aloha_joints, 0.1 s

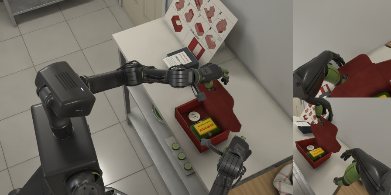R joints 85 52 -73 96 91 -56 17, 554 -157 1043, 0 30 -95, 85 50 16, 70, tips 15 5 124, 24 89 126, 6 89 125, -10 41 66, -21 39 60. L joints 70 16 -47 97 11 -96 52, 628 96 1099, 43 6 -90, -89 -16 -43, 33, tips 15 -23 124, 24 -71 125, 6 -71 125, -10 -40 66, -22 -39 59. Torso joints 396. Base. Camera 89 -696 2244, 18 58 -80, 95 -32 -2
[1.219, 0.283, -0.827, 1.689, 0.185, -1.674, 0.910, 0.34, 0.015, -0.023, 0.124, 0.024, -0.071, 0.125, 0.006, -0.071, 0.125, -0.010, -0.040, 0.066, -0.022, -0.039, 0.059, 1.488, 0.915, -1.271, 1.684, 1.587, -0.969, 0.290, 0.73, 0.015, 0.005, 0.124, 0.024, 0.089, 0.126, 0.006, 0.089, 0.125, -0.010, 0.041, 0.066, -0.021, 0.039, 0.060, 0.396, 0.000, 0.000, 0.000]

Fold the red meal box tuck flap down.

[1.208, 0.292, -0.841, 1.714, 0.153, -1.663, 0.921, 0.26, 0.015, -0.028, 0.124, 0.024, -0.067, 0.125, 0.006, -0.067, 0.125, -0.010, -0.040, 0.065, -0.021, -0.039, 0.059, 1.488, 0.915, -1.272, 1.684, 1.587, -0.969, 0.290, 0.72, 0.015, 0.005, 0.124, 0.024, 0.090, 0.126, 0.006, 0.090, 0.125, -0.010, 0.041, 0.067, -0.021, 0.039, 0.060, 0.396, 0.000, 0.000, 0.000]
